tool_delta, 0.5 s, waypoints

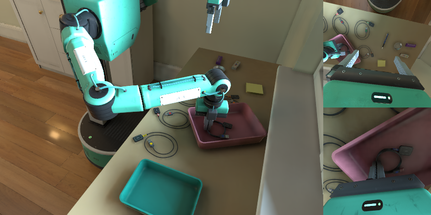R 185 611 585, 0 100 -1, 99 0 -12, 3. L 210 321 878, 0 100 0, 43 0 90, 110. Camera 629, 1 66 75, 100 -1 0

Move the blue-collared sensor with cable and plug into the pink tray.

R500500500500500499528 L500500500500500500500
